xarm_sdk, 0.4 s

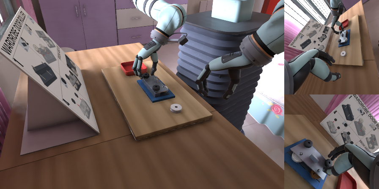R 479 58 62, 0 1 -100, 98 -19 -1, 30, tips 13 18 105, 20 61 106, 6 61 105. L 471 334 130, 0 0 -100, -54 84 0, 33, tips 12 -17 105, 20 -62 105, 5 -62 105. Base. Camera 838 569 392, -46 -69 -55, -83 56 0
right.set_servo_cartesian([478.9, 57.5, 62.3, -179.6, -0.8, 79.1])
right.set_gripper_position(322)
right.move_thumb(12.7, 17.9, 104.6)
right.move_index(20.3, 60.9, 105.7)
right.move_middle(5.7, 61.0, 105.3)
left.set_servo_cartesian([471.3, 334.2, 130.1, -180.0, 0.1, -147.2])
left.set_gripper_position(347)
left.move_thumb(12.4, -16.6, 104.7)
left.move_index(20.1, -62.1, 105.3)
left.move_middle(5.2, -62.1, 105.4)
base.move(0.0, 0.0, 0.0)

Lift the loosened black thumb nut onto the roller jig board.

right.set_servo_cartesian([477.5, 57.3, 59.4, -180.0, 0.1, 45.2])
right.move_thumb(12.8, 18.5, 104.6)
right.move_index(20.3, 61.5, 105.6)
right.move_middle(5.7, 61.8, 105.4)
left.set_servo_cartesian([471.2, 334.0, 130.1, -180.0, 0.1, -147.2])
left.set_gripper_position(350)
left.move_thumb(12.3, -16.4, 104.7)
left.move_index(20.3, -62.6, 105.5)
left.move_middle(5.0, -62.5, 105.0)
base.move(-0.1, 0.0, 0.0)
